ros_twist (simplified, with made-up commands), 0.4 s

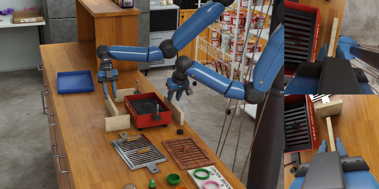R 634 -296 96, 8 58 -81, 99 -14 0, 32. L 370 -154 92, -5 -42 -91, -99 13 0, 32. Base. Camera 1221 1281 839, -39 -83 -40, -90 43 0

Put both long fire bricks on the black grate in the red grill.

right_twist: {linear: {x: 0.001, y: 0.000, z: -0.063}, angular: {x: 0.00, y: 0.00, z: 0.00}}
right_gripper: {position: 0.032}
left_twist: {linear: {x: -0.003, y: 0.000, z: -0.064}, angular: {x: 0.00, y: 0.00, z: 0.00}}
left_gripper: {position: 0.032}
cmd_vel: {linear: {x: 0.000, y: 0.000}, angular: {z: 0.000}}
